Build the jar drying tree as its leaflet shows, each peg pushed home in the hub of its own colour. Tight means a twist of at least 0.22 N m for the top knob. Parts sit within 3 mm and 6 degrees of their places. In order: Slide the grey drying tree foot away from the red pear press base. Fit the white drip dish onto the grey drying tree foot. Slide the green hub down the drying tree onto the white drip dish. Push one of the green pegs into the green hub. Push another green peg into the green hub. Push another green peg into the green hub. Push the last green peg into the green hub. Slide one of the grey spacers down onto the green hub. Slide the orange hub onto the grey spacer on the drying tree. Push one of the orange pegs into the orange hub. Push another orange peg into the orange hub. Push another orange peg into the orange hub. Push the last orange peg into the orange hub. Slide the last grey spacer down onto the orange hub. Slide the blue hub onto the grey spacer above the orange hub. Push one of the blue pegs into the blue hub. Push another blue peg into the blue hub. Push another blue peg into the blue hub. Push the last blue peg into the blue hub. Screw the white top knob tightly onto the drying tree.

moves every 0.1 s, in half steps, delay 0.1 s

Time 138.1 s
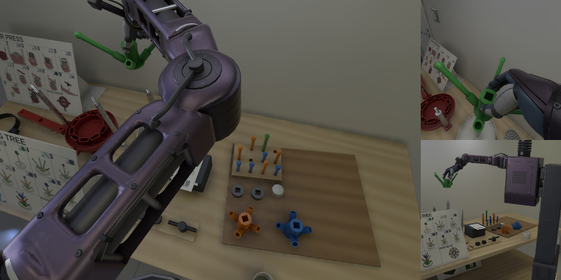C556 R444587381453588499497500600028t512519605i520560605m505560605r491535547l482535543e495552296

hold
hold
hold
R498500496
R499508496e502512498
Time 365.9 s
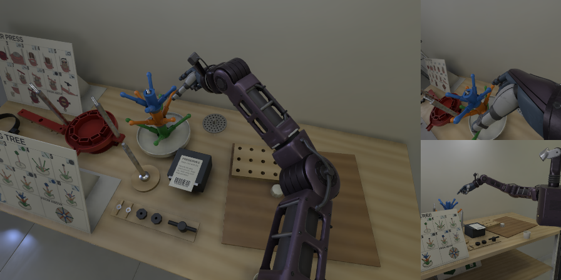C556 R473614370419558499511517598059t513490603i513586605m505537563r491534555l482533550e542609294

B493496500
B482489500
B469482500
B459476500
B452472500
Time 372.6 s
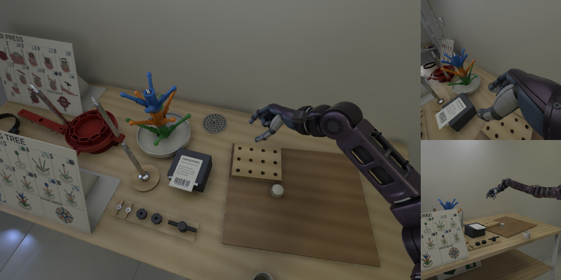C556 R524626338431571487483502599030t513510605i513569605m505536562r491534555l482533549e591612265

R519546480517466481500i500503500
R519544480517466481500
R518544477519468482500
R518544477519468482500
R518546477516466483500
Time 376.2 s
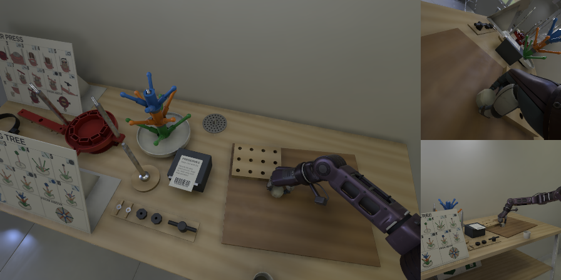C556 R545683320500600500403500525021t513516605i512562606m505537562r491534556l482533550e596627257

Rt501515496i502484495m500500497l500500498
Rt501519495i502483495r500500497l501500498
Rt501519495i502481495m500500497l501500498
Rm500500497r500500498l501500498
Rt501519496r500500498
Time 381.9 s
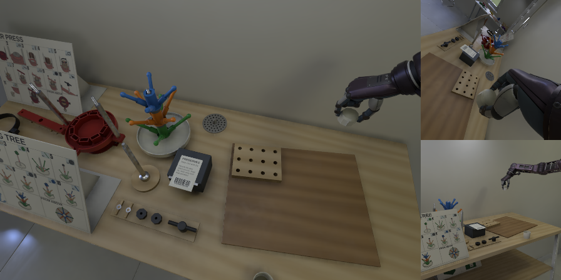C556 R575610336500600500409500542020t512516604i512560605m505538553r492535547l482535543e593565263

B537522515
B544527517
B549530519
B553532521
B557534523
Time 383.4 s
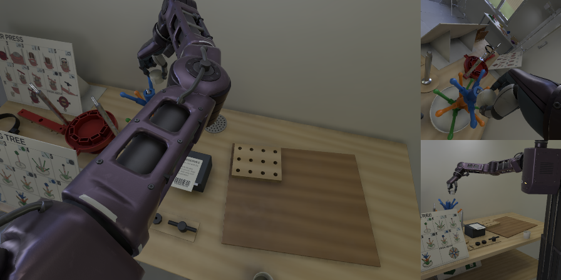C556 R453611380501600500403501522020t512516604i512560605m505538553r492535547l482535543e489565312

B514508506
hold
hold
hold
hold
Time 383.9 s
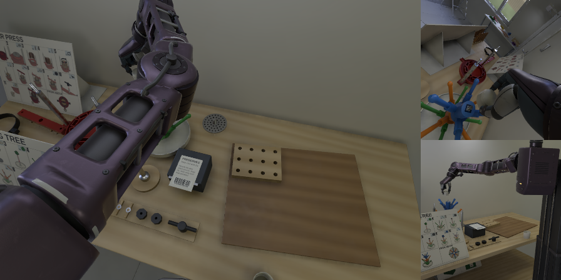C556 R443611383500600500402500520020t512516604i512560605m505538553r492535547l482535543e480565315

hold
hold
hold
hold
hold
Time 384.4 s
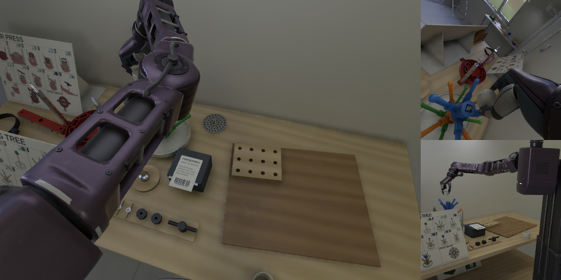C556 R443611382500600500402500520020t512516604i512560605m505538553r492535547l482535543e480565315

hold
R500500496
R505514491
R511526488
R512532486500502500500
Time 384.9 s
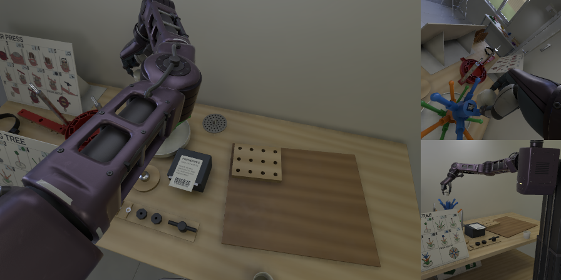C556 R444613382500600500402500520020t512516604i512560605m505538553r492535547l482535543e480565315

R511528488
R507518490
hold
hold
hold
hold
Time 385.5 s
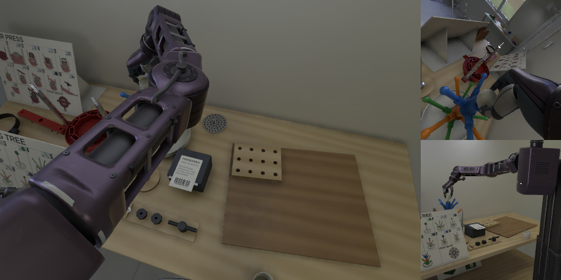C556 R446618380500600500402500521020t512516604i512560605m505538553r492535547l482535543e483567313

R497500496
R497504496
R498508495
R498510495
R497510496
R497510496
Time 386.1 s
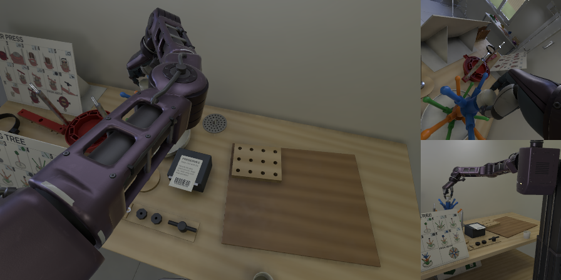C556 R446619380500600500402500521020t512516604i512560605m505538553r492535547l482535543e483568313

R499510497
R499510497
R499510497
R500510496
R499498497
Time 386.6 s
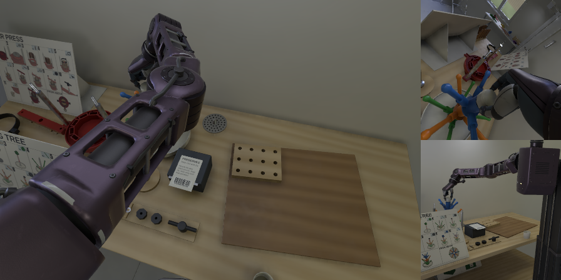C556 R446622380500600500402500521020t512516604i512560605m505538553r492535547l482535543e482569313

hold
hold
hold
hold
hold
R499500497500540500500
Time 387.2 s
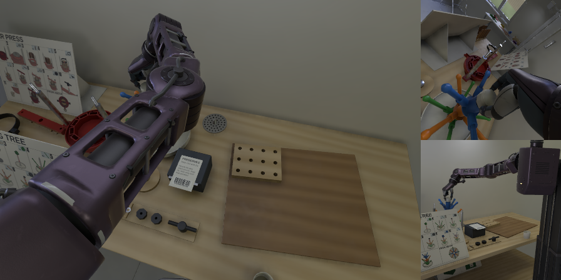C556 R446622380500600500402500521020t512516604i512560605m505538553r492535547l482535543e481569313

R501500498501580498500
R501498494500598500500
R500500496502592501500
R498500495502588501500
R498500495500586500500
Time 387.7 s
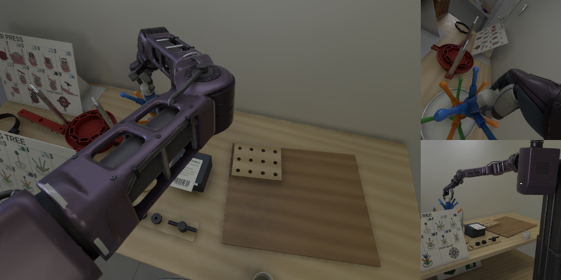C556 R446622380501600500431501572020t511516604i512561605m505538553r492535547l482535543e494564308

R498500495500588500500
R500500496502596501500
R500498496502606501500
R500498496501596498500t501510498i502487497
R500500496501558498500t500502500i501498500
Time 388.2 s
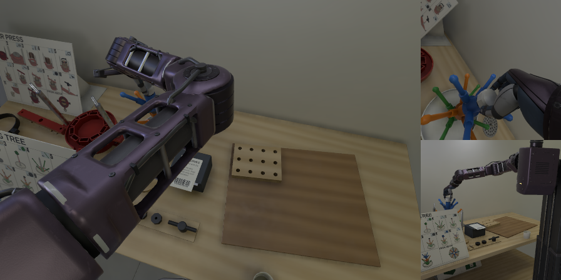C556 R446622380500600500505500600020t511517604i512562605m505538553r492535547l482535543e492566309

R503500495501504498500t499498500i500502500
R503500495500444500500t500496500i500503500
R503500495498406499500i500503500
R502498496498400499500
R499498497500406500500i500501500
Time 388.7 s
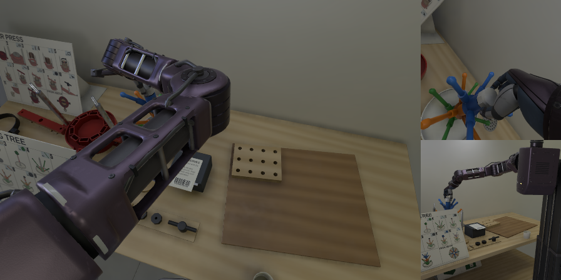C556 R446623380501600500496500600025t510514604i512566605m505538553r492535547l482535543e493566308

R498498499501412503500
R498498499499414502500i500499500
R500496500500416500500t502504500i501496500m500499508r500498507l501498506
R500498500500410500500t502505500i501495500m500499510r500498508l501498507
R499498502502402501500i501494500m500499508
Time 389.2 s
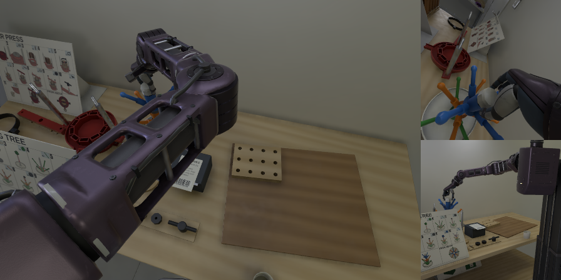C556 R446622380501600499426501568026t511513604i512566605m505537554r492535548l482534544e494565308

R495498497501420503500t501504500i500499500
R493498492499458502500i501495499
R497498492501512498500t501511498i501489498m500500498r500501499l500500499
R500498496502560496500t502518496i502483496m500500497r500500497l500500498
R502498496501588498500t503519496
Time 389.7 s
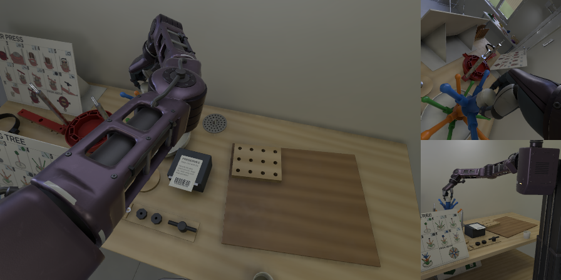C556 R446622380500600500404500527021t511515605i513563605m505536562r492534555l482533550e484570312

R500498496500592500500t503517496m500500497r500500498l501500498
R498498495502588501500t503517496i502483496m500500497r500500498l501500498
R498498495502584501500r500500498
R496498494502586501500m500500497r500500498l500500498
R496498496502590501500r500500498l500500498
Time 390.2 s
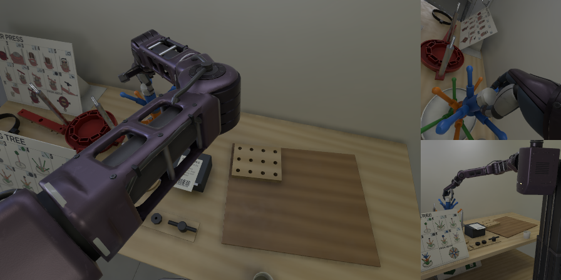C556 R446622380501600499448501586019t512518604i513563605m505536557r492534551l483533546e496563307

R497498496503598499500
R497498496503608499500t503514497i502484497m500500498r500500498
R496496498503582499500t501506499i501492499m500500499r500500499
Rt499500500i500501500m500500501r500500501l500500501
R499498497501476498500t500497500i500503500
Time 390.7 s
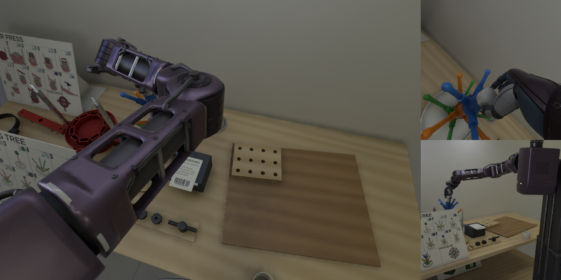C556 R446622380500600500527500596020t512518604i513564605m505536554r492533549l483533544e489570310

R499498497500422500500
R500498496500400500500
R502498496500402500500t501498500i500499500m500500502r500500501l500500501
R501498498500408500500i500499500m500500504r500500503
R500496500502414501500l500500501
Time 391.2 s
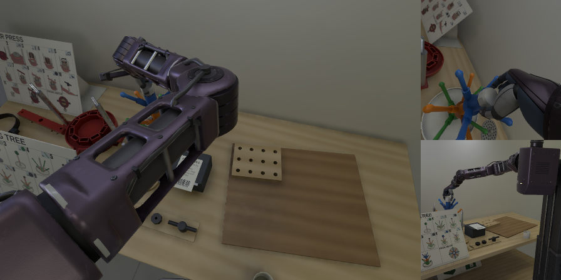C556 R446623380501600499472501596024t512515604i513567605m505536556r492533550l482533546e495564307

R500496500502414501500i500498500m500500502l500500501
R500498500500414500500t501505500i500495500m500500504r499500503l500500504
R498498499500406500500
R496498498499404502500i501500500
R494498495501434503500t500501500i501497500
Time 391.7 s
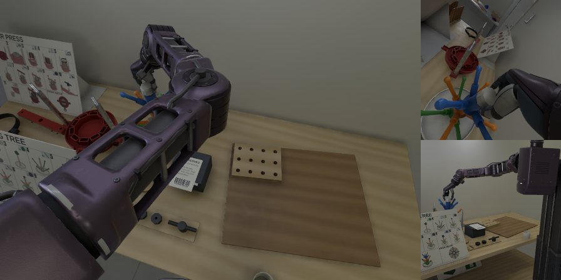C556 R447622380501600500413501549021t513516604i512565605m505536562r492533555l482533549e490568310

R494498495502478501500t499507499i501490499m500500499r500501499l500500499
R500500496501534498500t500516497i501484497m500500497r500500497l500500498e539488486
R502500496499576497500t501518496l501500498
R503498495501590498500t502516497i501489498m500500497r500500498l501500498
R500498496502588501500t503515497i502486497m500500497r500500498l501501498
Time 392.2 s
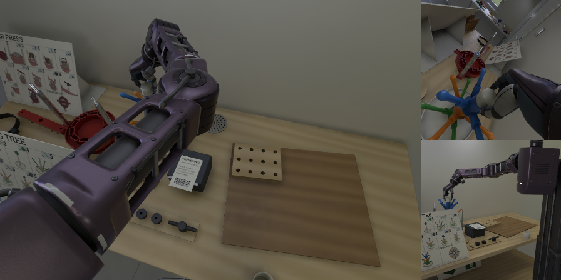C556 R446622380501600499412501547020t512516604i513562605m505536560r491533553l482533549e489568310

R497500496502584501500t503517496i502483496r500500498
R496500496500584500500i502482496m500500497r500500498l500500498
R496498496500588500500r500500498l500500498
R497498496503594499500t505516496m500500497r500500498
R497498496503604499500
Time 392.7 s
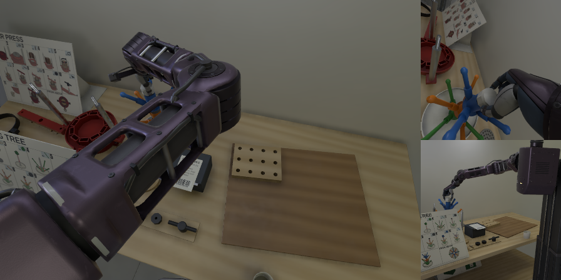C556 R446622380500600499468501595019t511518604i513563605m505536556r492533551l482534546e496563307

R499498497503602499500t503511498i501487498l500500499
R496498498503566499500t500503500i500496500m500500501l501500500
R496498498501514498500t498499500i500501500r500500501l500500501
R499498497501452498500t499497500i500503500l500500501
R502500496500410500500
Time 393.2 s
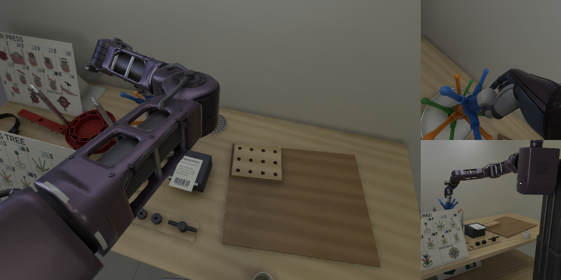C556 R446622380500600500528500596021t511517604i513564606m505536555r492533549l482534545e488569310

R502498496500398500500
R501498498500404500500t500499500i500499500m500500501
R500498500500412500500t501499500m500500504r500500502l500500501
R500498500502414501500t501499500m500500505
R498496499501416503500t502501500i499500500m500500506r500500505l501499504
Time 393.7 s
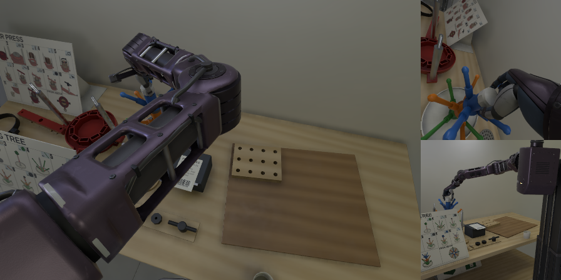C556 R446623380501600499452501588024t511514604i513566606m505536557r492533551l482534546e496563307

R498496499500412500500t501505500
R498496499500402500500
R496498498501412503500
R494500495501448503500t500501500i501496500
Rt500507499i501490499m500500498r500501499l500500499
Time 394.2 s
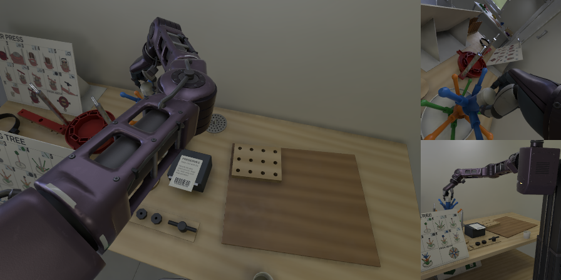C556 R447622380500600500404500529022t513517605i512566606m505536563r492533556l482533550e484570312

R497498496501496498500t500514497i502484497m500500497r500500497l500500498
Rt501517496i502484496
R499500497t500511498i501491498m500500497l501500498
R499498497501504498500t500508499i501494499m500500497r500500498l501500498
R501498498499534497500t499508499r500500498
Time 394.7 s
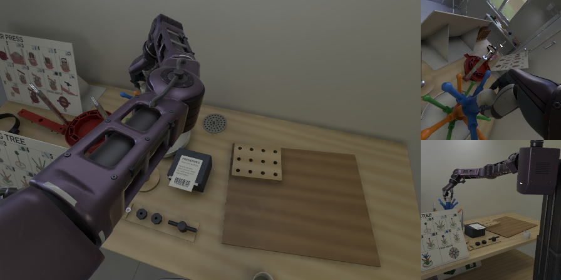C556 R446622380499600500402499520020t514516604i513562605m505536559r492533553l482533548e481570313

R501500498499572497500m500500497r500500498l500500498
R500498496500590500500r500500498l500500498
R498498495501590503500t502509498i500493499m500500497r500500498
R497500496501586503500t503510498i500490498r500501498l500501498
R497498496499586502500t504512498i501488498m500501498
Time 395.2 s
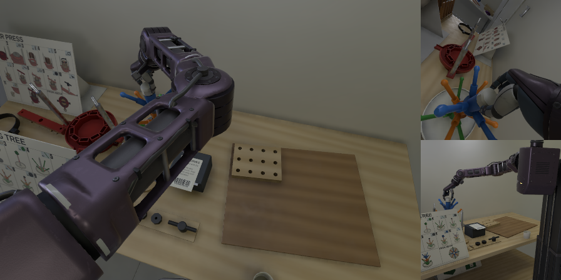C556 R446623380501600499428501570019t511518604i513563605m505536555r492533550l482533545e494565308

R497498496500586500500t504513497i501486497r500501499
R496498498500590500500t504515496i502483496m500501499r500501499l500501499
R496498498500600500500t504516496
R498498499500606500500t502512498i501487498
R498498499501574498500t500504500i500496500
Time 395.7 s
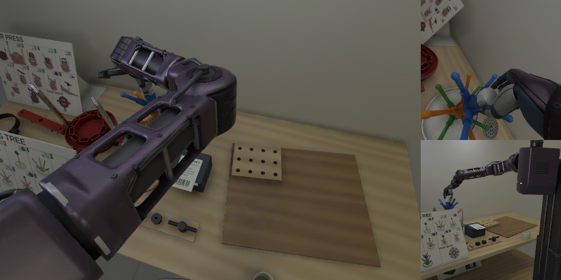C556 R446623380499600499498501600019t513519604i513563605m505537553r492535548l482534543e493566308

R498498499499524497500t500499500i500501500r500499501l500499501
R501498498498462499500t500497500i500503500
R501498498498414499500
R502498496500398500500
R502498496502404501500
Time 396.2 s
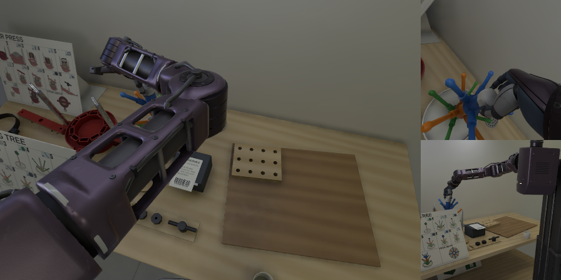C556 R446623380499600498501502600024t512515604i512566605m505538553r492534549l482534544e492567308

R501498498502408501500t500499500i500499500m500499503r500500501l500500501
R500498500500410500500m500499504r500500502l501499502
R499498502500410500500t500503500i500498500m500499509r500500505l501499505
R499498502502408501500t500505500i500499500r500500506l500499505
R498498499502400501500l500500504
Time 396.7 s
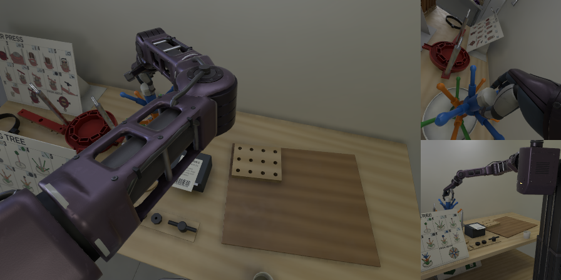C556 R447623380501600498428502569024t512515604i512566605m505536558r492534551l482533546e493566308

R496498496502416501500t501502500i501497500
R492498494502456501500t501508499i501490499m500500499r500501499l500501499
R497498496501510498500t501515496i502484497m500500497r500500497l501500498e513492496
R502498496499560497500t501518495i502484496l501500498
R502498496498590499500t501521495i502483496m500500497r500500498l501500498
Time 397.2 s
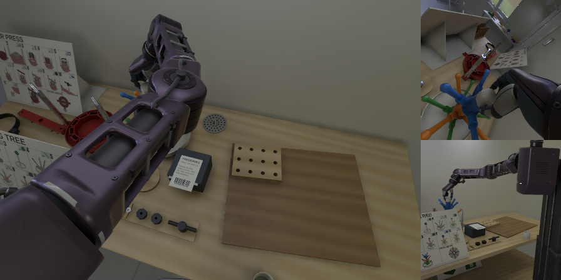C556 R446623381501600500404501528020t513516605i513562605m505536561r492534554l482533549e483570313

R500498496500594500500m500500497r500500498l500500498
R498498495502586501500t502518496r500500498l500500498
R497498496500584500500m500500497r499500498l500500498
R497498496499588502500
R496498498499592502500t503518495m500500497r500500498l500500498
